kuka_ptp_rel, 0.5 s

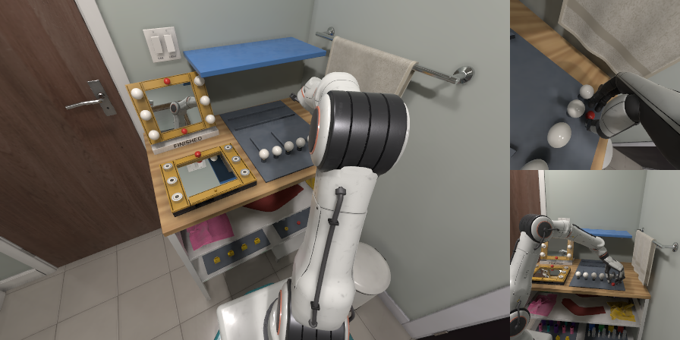R joints 28 17 96 -54 57 58, 575 -374 39, -1 1 -100, 18 -98 -1, 28, tips 21 42 177, 34 91 178, 9 92 178, -14 57 94, -30 55 85. Torso joints 335. Base. Head -20 45. Camera 18 128 584, 67 -24 -71, -34 -94 0

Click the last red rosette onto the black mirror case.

PTP_REL {A1 -0.02, A2 0.47, A3 0.79, A4 -0.36, A5 -1.16, A6 1.42}
GRIP(23.9)
SET_thumb({thumb_x -0.1, thumb_y 3.8, thumb_z 0.0})
SET_index({index_x 0.0, index_y -3.1, index_z -0.1})
SET_middle({middle_x 0.0, middle_y -3.0, middle_z -0.1})
